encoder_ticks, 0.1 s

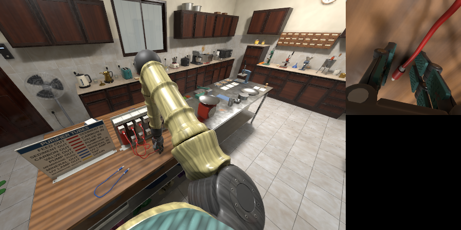R joints 119 23 -16 111 32 -6 24, 564 -496 20, 0 0 -100, 99 11 0, 36. Torso joints 824. Base. Head -54 36. Camera 102 -71 845, 48 -65 -59, -81 -59 0
3397,2310,1869,3308,2414,1974,2326,36,824,0,0,2048,1438,2463

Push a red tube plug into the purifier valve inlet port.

3398,2310,1869,3310,2414,1974,2326,0,824,0,0,2048,1438,2463
